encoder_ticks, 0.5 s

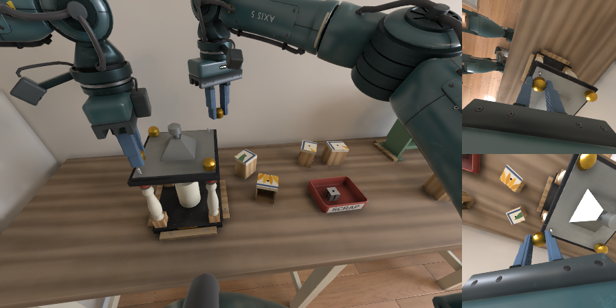R joints 112 7 -96 58 -70 99 -162, 537 -31 251, -1 0 -100, -54 84 1, 25. L joints 129 36 -108 107 -58 88 166, 396 127 244, 0 0 -100, 98 18 0, 25. Torso joints 318. Base. Head -7 39. Camera 115 -11 457, 77 -9 -63, -12 -99 0
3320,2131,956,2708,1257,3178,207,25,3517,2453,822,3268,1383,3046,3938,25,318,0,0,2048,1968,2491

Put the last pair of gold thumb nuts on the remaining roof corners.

3303,2063,959,2646,1247,3167,191,19,3512,2444,821,3268,1380,3036,3949,20,318,0,0,2048,1970,2491
